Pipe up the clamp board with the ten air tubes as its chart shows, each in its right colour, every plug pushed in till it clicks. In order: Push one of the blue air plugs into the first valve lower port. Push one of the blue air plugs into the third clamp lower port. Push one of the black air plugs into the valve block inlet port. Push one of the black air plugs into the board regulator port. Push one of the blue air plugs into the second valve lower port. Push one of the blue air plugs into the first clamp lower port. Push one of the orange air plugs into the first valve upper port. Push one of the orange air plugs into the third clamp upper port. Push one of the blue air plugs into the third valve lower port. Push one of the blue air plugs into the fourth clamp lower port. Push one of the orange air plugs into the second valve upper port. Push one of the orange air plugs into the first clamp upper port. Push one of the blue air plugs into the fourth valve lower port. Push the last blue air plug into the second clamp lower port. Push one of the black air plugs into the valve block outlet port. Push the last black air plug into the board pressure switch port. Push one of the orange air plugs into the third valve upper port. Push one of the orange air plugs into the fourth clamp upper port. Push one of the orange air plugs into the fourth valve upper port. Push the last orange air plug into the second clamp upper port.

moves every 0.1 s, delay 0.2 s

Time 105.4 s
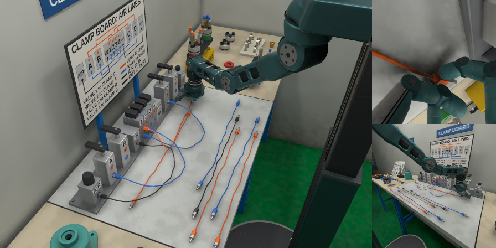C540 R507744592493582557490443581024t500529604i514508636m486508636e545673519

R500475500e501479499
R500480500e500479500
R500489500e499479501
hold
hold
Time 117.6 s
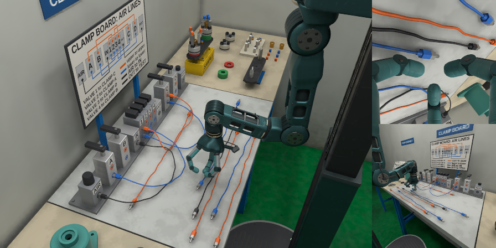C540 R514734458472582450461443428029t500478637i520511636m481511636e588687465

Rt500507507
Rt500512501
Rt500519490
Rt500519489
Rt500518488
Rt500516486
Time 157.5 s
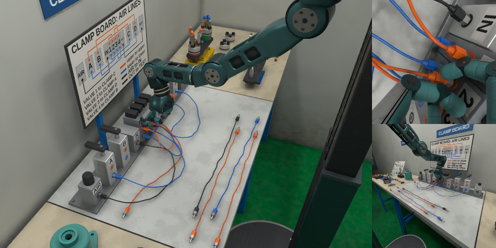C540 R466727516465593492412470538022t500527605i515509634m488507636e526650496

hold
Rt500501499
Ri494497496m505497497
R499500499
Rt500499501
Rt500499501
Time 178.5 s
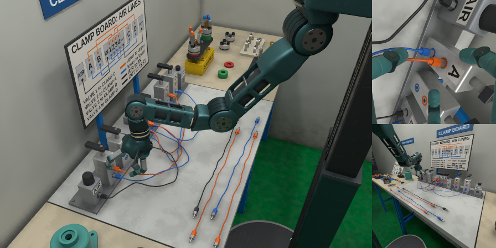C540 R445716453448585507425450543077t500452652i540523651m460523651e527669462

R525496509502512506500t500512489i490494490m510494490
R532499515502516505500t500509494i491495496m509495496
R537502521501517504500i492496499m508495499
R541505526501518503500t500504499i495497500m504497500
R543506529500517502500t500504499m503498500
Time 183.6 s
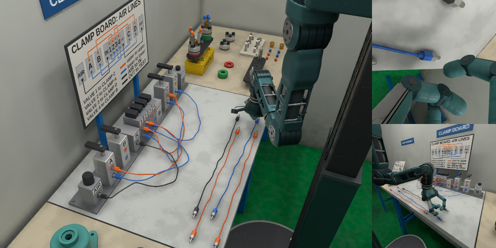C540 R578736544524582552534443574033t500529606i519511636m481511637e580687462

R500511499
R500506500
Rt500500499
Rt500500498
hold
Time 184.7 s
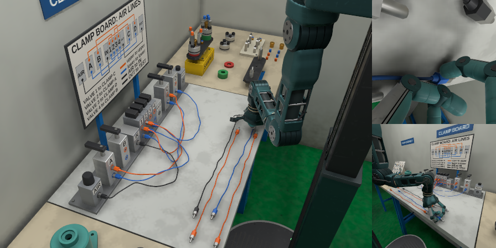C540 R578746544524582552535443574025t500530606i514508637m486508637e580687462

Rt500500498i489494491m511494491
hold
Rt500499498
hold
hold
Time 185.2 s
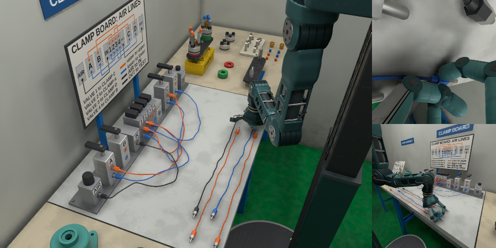C540 R578746544524582552535443574024t500529604i514508635m486508635e580687462

R497493499499498501500
R493485499498495502500
R487483499498490503500
R480486499498485504500
R472489497498482504500
R467492496498481504500
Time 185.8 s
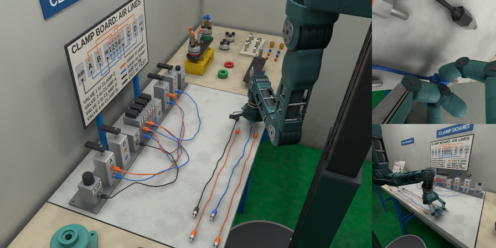C540 R573741544516584552528446579024t500528604i514508635m486508635e580687463

R462494496499480504500
R459496496500481504500
R456497495501481504500
R455497495501481504500
R453497495500481504500
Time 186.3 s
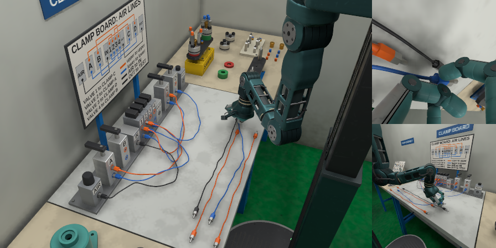C540 R553737542492585552503448585024t500529604i514508635m486508635e580687464

R452498495500480504500
R451498495500480503500
R451498496500481503500
R450498496499481502500
R451498495499480502500
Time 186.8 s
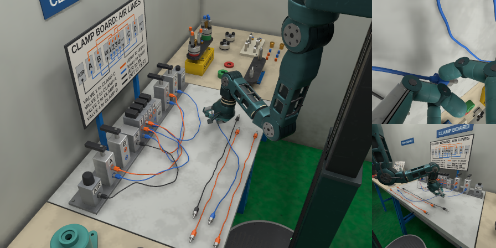C540 R527736539469583546476447581024t500528604i514508634m486508635e577687470

R453498495499480502500
R455498495498480502500
R456498495498481501500
R459498495498481500500
R462498495497481499500
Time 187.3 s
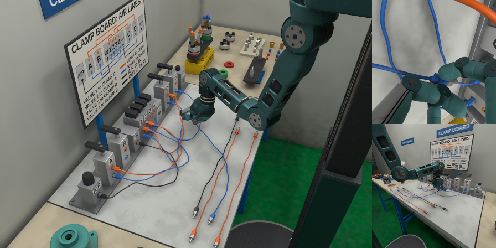C540 R502735536453583530450447569024t500529604i514508634m486508635e566685481

R466498496496481499500
R471498496495481499500
R476499496495482498500
R482500496495485497500
R488501497496489497500
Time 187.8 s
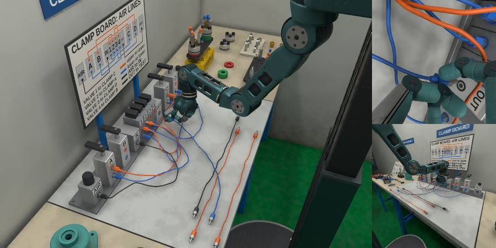C540 R483735533448585507428452551024t500528604i514508634m486508635e551678492

R493503498496494498500
R495504498497498498500
R497503499
hold
hold
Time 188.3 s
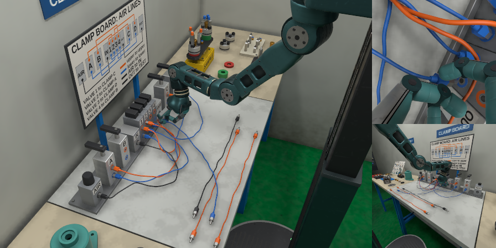C540 R478736531452587494420459544024t500529604i514508634m486508635e542671499

hold
R498501500499499498500
R496501501499498497500
R493499502
R493500502500499499500
R492500502
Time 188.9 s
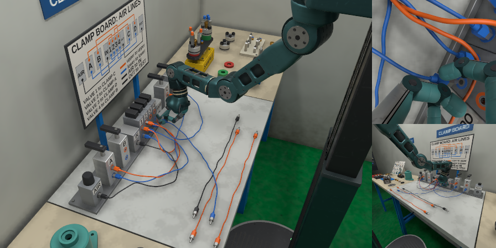C540 R478736532454588493419461543024t500528604i514508634m486508635e539669501

R492500502
R492499502
R490499503
R488499504
R487499505
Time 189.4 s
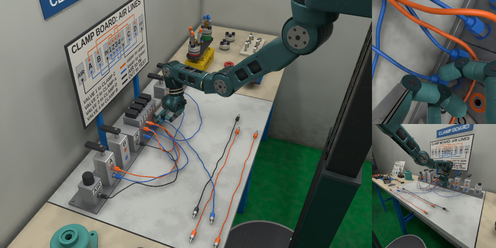C540 R474737533455589492418462543024t500529604i514508634m486508635e535665503

R486498505
R485497505t500501502
Rt500500499
hold
R494498502
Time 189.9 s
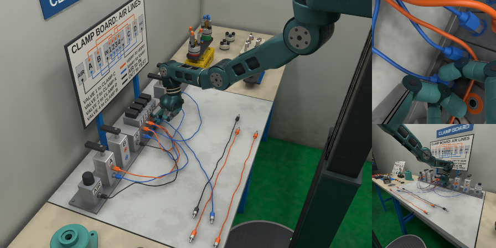C540 R472737534455589491418463543023t500529604i513508634m486508634e531660506

R498498500
R501498499
R503499498
hold
hold
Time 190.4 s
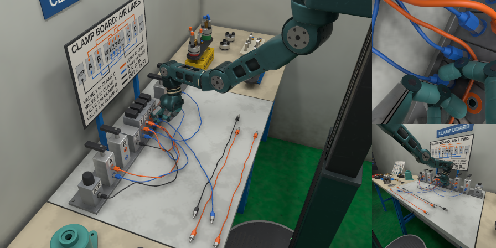C540 R472737534454588492418461543023t500529603i513508634m486508634e533662505

hold
R503498499t500478525i499499503m502499503
R505496499501499502500t500455533i504503503m496502503
R508494499502498505500t500453528i507504503m494504502
R511493498503495507500t500465514i507504501m493504500
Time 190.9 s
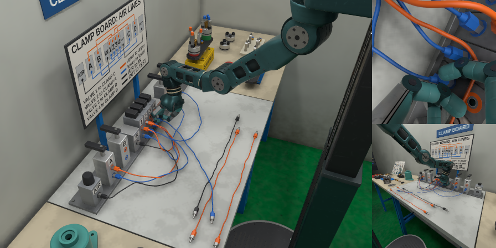C540 R472736534454589492418461543021t500525608i513508635m486508635e534663504

R513494492504490508500t500478506i507504501
R514495486505486508500t500486503i505503500m496502500
R515496480505483508500t500493501
R516497474505482507500t500503499i501501499
R517498468505482507500t500507499i500500499m500500499
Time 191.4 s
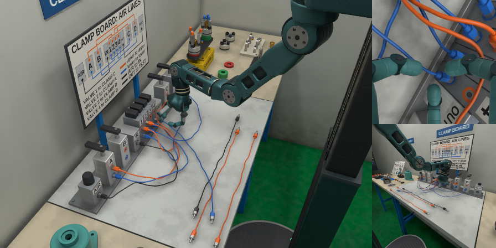C540 R478733531445583490419449530035t500473638i521512638m479512637e544673497

R518498463506482506500i499500499m501499499
R519499459506481505500m502499499
R519500457505481504500i498499500m502499500
R520500454505481503500i498499500m502499500
R521500452505481503500i498499500
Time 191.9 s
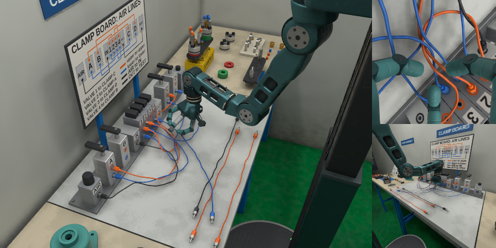C540 R487731513441578479421439497032t500477637i522513636m479512636e558683483

R521500450504481503500
R520500449504481502500
R520500448504481501500
R520500448504481501500
R520500448503481501500
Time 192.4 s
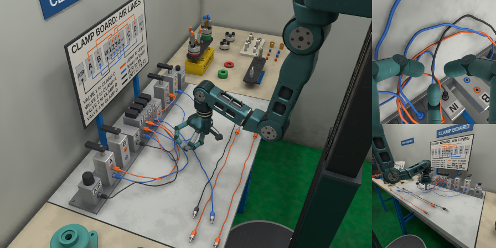C540 R498731487446577466431437465029t500477637i520511636m480511636e574687469

R520500448503481501500
R519501449503480501500
R518501450502480501500
R517501451502480500500
R516501453502480500500
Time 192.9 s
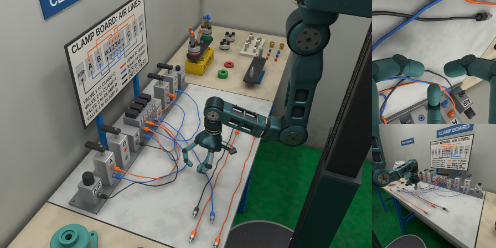C540 R509731459459580455449440439029t500477637i520511636m480511636e588687465

R515501456502480500500
R514502460501481500500
R511502464501481499500
R509503470500481498500
R506504478499485497500
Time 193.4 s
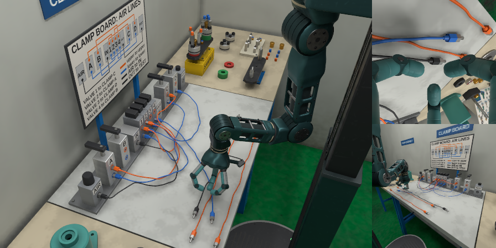C540 R518732435477582448475443422029t500477637i520511636m480511636e589687469

R503504486498490496500
R501502493
hold
hold
hold
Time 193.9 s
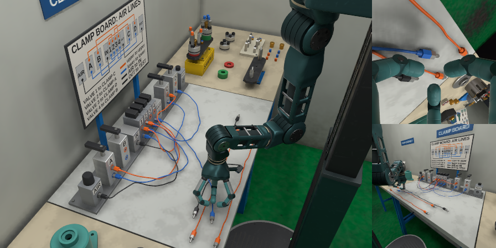C540 R521734424493582443491443418029t500477637i520511636m480511636e584687468

Rt500507507
Rt500508506
Rt500515497
Rt500519490
Rt500519489
Rt500517488
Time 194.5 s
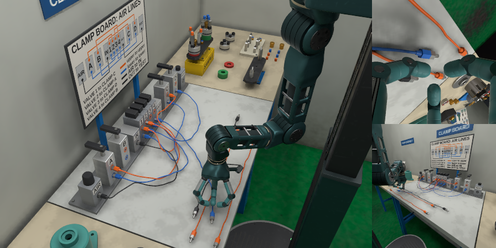C540 R521734424493582443490443419021t500489639i520511636m480511636e584687468

Rt500516486
Rt500515486
Rt500513487
Rt500512488
Rt500511488
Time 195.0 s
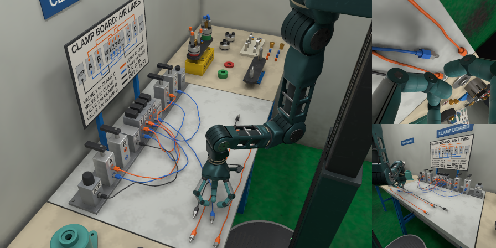C540 R521734424493582443490443419025t500516619i520511636m480511636e584687468

hold
R500503500t500504496
R501517500
R501530501500500499500
R501529501t500500501
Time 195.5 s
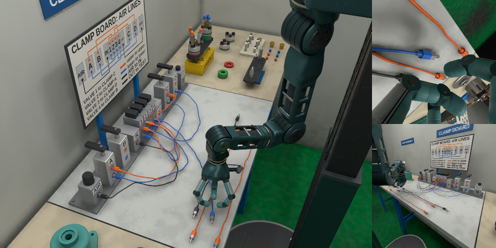C540 R521735424493582443490443419033t500529606i520511636m480511636e584687468

R500520500
R501511500
R500506500
hold
hold
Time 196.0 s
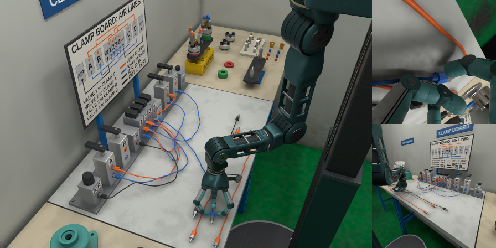C540 R522746424494582443490443419033t500529607i520511636m480511636e585687468

Rt500500499
hold
Ri494496502m506496502
Rt500500501
Rt500500501i489494492m511494492
Ri489494492m511493492
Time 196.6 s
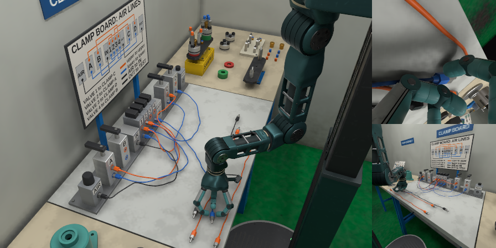C540 R522746424494582443490443419030t500529606i517510637m483510638e584687468

Ri489494491
Rt500500498i489494491m509495494
hold
hold
hold
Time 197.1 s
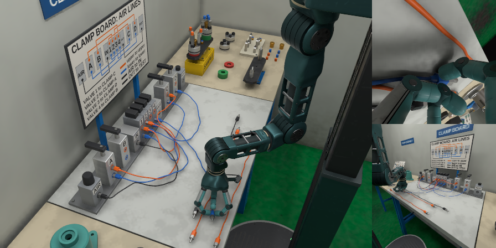C540 R522746424494582443490443418024t500529606i514508635m486508636e584687468

Rt500500501
hold
hold
R499493501501502500500
R496485503501505500500
R492483506501511499500
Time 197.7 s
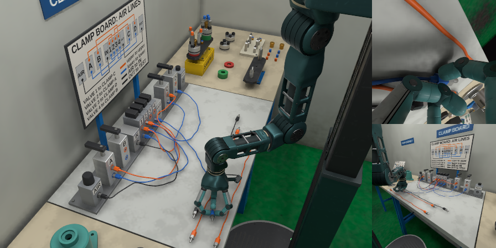C540 R522746424494582443490443418024t500529606i513508635m486508636e584687468

R488486509502516499500
R484489512502519499500
R481490515501520499500
R479492516501520500500
R476494518501519501500
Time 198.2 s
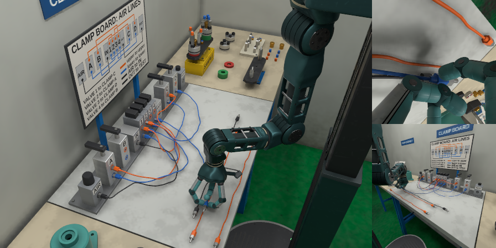C540 R515739429481584449469446422024t500529606i513508635m486508636e583687467

R474496519500519501500
R473496520500519501500
R472497521500520501500
R472498522500520502500
R471498522499520501500
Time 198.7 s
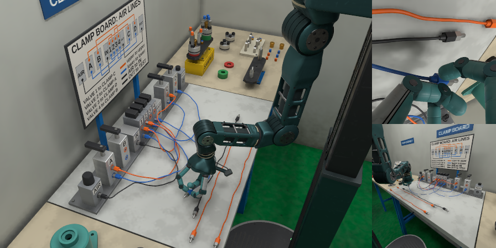C540 R502736439463584460444445438024t500529606i513508635m486508636e578687465

R471497522499519501500
R471498522499519500500
R470498522499520500500
R470498522499520500500
R471498522499519499500
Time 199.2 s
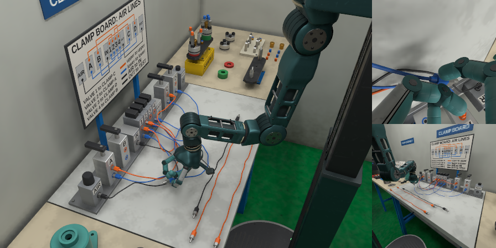C540 R486735451450583474426444463024t500529606i513508635m486508636e568686465

R472497521499519499500
R473497520499519498500
R474497519499520497500
R475497519499520497500
R477498517500519496500
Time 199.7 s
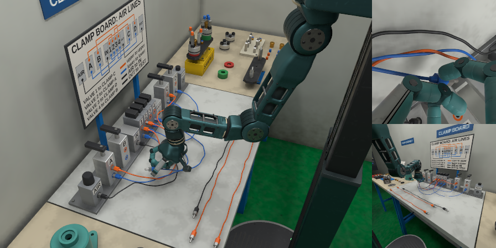C540 R471734463446584491417445492024t500529606i513508635m486508636e554683466

R480498516500518495500
R482498514500518494500
R485500512500518494500
R488502508500515495500
R491504505501511496500
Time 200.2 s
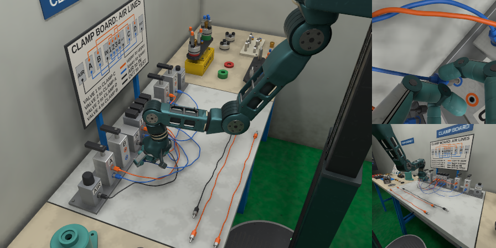C540 R460733472453588508415453522024t500529606i513508635m486508636e539677468

R493507503501506497500
R495508502
R497505501500500499500
hold
hold
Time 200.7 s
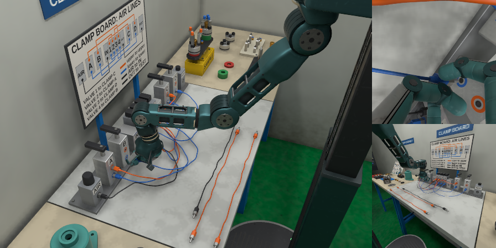C540 R456736475460590516416457534024t500529606i513508635m486508636e530671468

hold
R498500500500502499500
R495500501499504498500
R493499502
R493500503
R494500503
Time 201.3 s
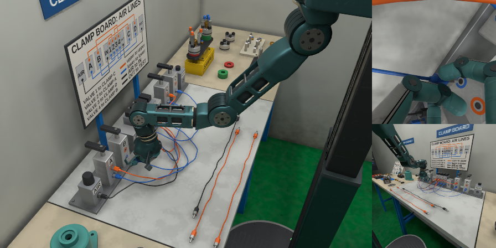C540 R455736475462591516416459536024t500529606i513508635m486508636e527669468

R493499503
R492499504
R490499504
R489499504
R488499505
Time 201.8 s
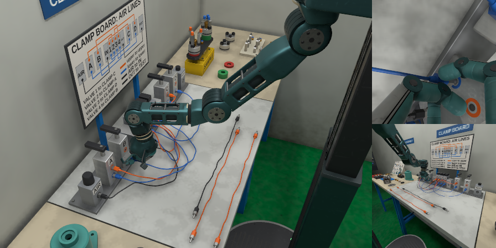C540 R452737476463592516416460537024t500529606i513508634m486508636e523666469

R486498506t500499498
R486497506
R489497504t500500499
Rt500500501
R494498502
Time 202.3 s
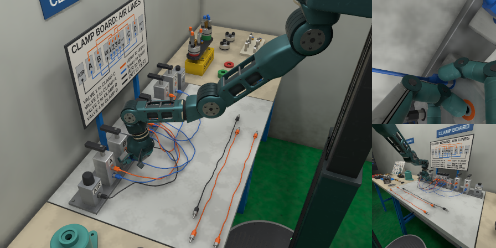C540 R449737477464592516416461537023t500529604i513508634m486508635e518661470

R499498500t500500502
R502498499
R503498498
hold
R503499499
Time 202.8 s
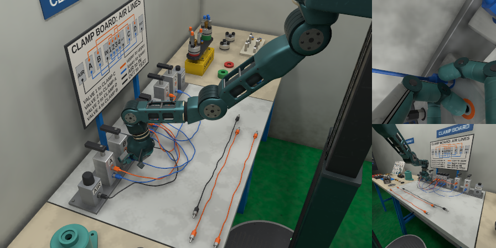C540 R449737477463591516416460537024t500529606i513508634m486508635e521664470

Rt500500498
hold
R503499499t500500499i492495494m507496496
R504497499t500500501i497498498m502499499
R506494498500499501500t500499502i501500500m499500500
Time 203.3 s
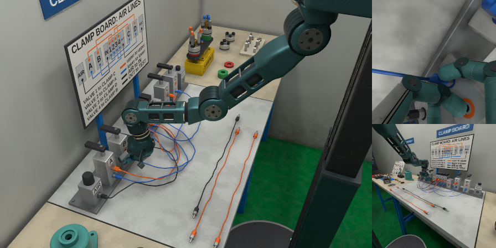C540 R449736477463591516416459537024t500529605i513508635m486508636e521664470

R509490496500497503500t500498502
R513487494499494504500t500498502i502501499m499501499
R516489492499489506500t500492508i503502500m497502500
R516494490499485507500t500474519i509505501m492505500
R516499487500482507500t500465522i510506501m490506500
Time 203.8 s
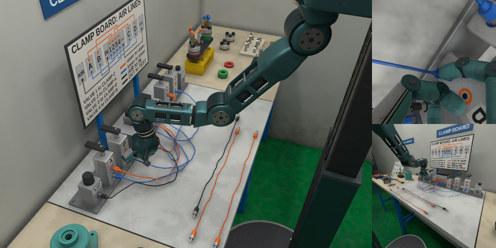C540 R453732475458590513416456532025t500527607i515508635m485509636e527669469

R517501485500482507500t500467518i507504501m494504500
R520502483501482506500t500480510i503502501m498501500
R522501482501481506500t500484507i499499501m502499501
R523501480501481505500i497498501m503498501
R525501480501481504500t500493502i496498500m504498500
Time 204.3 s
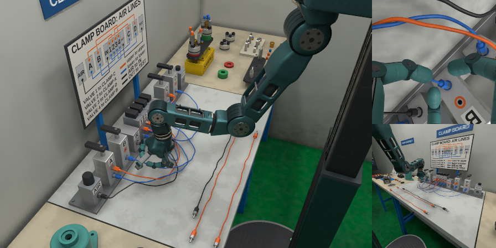C540 R462731467446584497416446504029t500487633i524514636m476514636e543679467

R526501479502481503500i496498500
R526501478502481503500m502499500
R527501478501481502500
R528500478501481502500
R528500478502481501500
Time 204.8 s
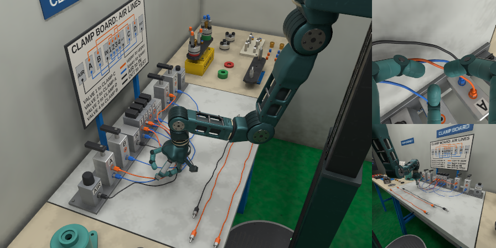C540 R476731455444580479424440474028t500478636i519511637m480512637e559685465

R527500478502481501500
R527500478501480500500
R527500478501480500500
R525500480501481500500
R524501481501481500500
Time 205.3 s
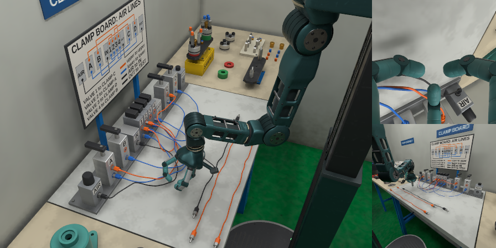C540 R491731443453580463439440447028t500478636i519511637m480511637e570687465

R523501481501481499500
R521501482501480499500
R519501485500480498500
R516502488500481498500
R512504491500485498500
